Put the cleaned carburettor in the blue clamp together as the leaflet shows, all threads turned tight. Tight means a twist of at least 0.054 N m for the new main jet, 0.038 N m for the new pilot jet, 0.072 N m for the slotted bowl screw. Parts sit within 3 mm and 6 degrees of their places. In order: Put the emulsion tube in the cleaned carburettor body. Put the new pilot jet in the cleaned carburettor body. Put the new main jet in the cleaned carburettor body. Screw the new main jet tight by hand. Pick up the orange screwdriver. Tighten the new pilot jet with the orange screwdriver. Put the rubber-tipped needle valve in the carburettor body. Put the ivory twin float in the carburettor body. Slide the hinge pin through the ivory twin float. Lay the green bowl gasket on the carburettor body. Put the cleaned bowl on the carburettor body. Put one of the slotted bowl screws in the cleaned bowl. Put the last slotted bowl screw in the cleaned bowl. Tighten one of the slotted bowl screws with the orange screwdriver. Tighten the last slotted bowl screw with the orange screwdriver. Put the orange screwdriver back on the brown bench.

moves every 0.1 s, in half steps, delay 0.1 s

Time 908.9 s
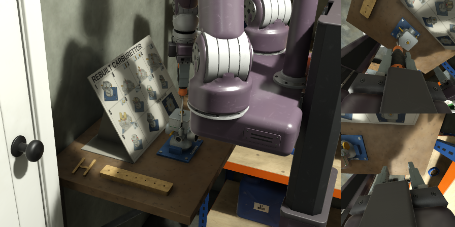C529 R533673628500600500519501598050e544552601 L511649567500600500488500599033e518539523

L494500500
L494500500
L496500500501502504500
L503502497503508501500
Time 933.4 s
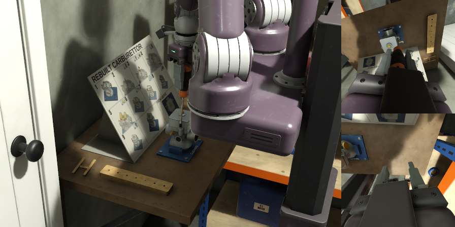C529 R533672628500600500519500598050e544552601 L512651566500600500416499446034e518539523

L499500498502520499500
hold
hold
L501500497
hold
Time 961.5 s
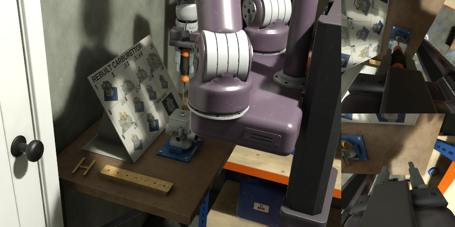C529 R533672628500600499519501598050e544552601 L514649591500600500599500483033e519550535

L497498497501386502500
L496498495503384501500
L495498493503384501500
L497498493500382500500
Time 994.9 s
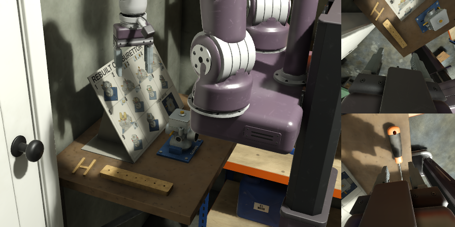C529 R560694624501600501591500459050e559568620 L477631543500600501595500531070e505525501

hold
hold
hold
hold
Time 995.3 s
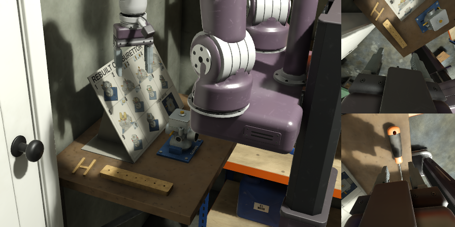C529 R560694624501600501591499459050e559568620 L477631543500600501595500531070e505525501

hold
hold
hold
hold
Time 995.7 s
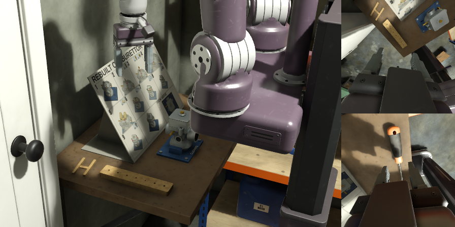C529 R560694624501600501591499459050e559568620 L477631543500600501595500531070e505525501

done
